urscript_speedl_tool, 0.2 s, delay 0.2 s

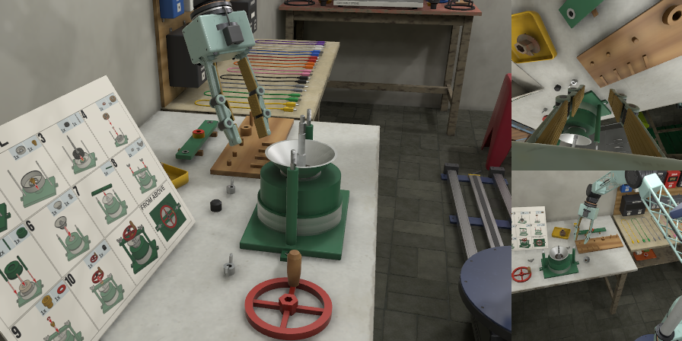R -19 417 1083, 29 87 -39, 79 2 62, 64. Camera 517, 0 43 90, 100 1 0

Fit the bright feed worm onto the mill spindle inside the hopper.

speedl(in_tool([-0.025, 0.118, 0.036, 0.00, -0.43, 0.00]), a=5)
rq_move(163)
